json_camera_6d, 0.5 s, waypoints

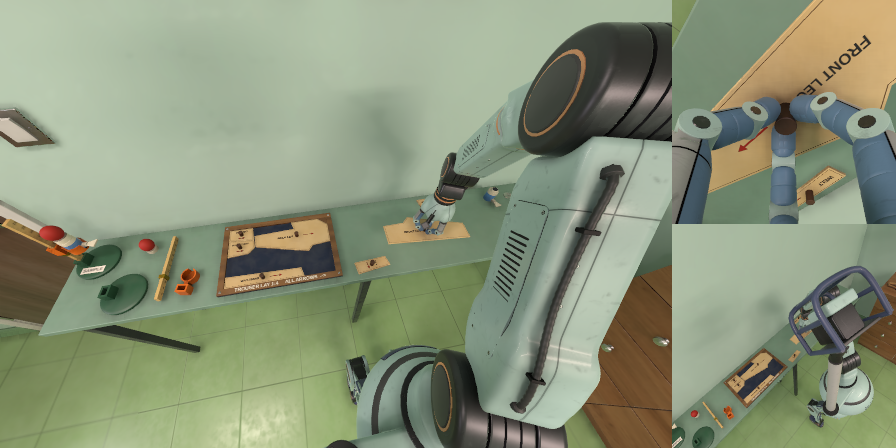R 301 13 745, 0 57 82, -35 -77 53, 10, tips 0 -12 146, 12 7 146, -12 6 147. Base. Camera 713, 0 -57 -82
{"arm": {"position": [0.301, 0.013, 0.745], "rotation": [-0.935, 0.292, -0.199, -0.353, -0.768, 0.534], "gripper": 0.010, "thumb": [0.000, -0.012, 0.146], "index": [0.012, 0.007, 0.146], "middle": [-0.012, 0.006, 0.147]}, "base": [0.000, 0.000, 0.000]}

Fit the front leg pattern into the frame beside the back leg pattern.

{"arm": {"position": [0.106, 0.037, 0.728], "rotation": [-0.927, 0.304, -0.219, -0.374, -0.763, 0.528], "gripper": 0.000, "thumb": [0.000, -0.004, 0.142], "index": [0.002, 0.002, 0.141], "middle": [-0.002, 0.001, 0.141]}, "base": [0.000, 0.000, 0.000]}
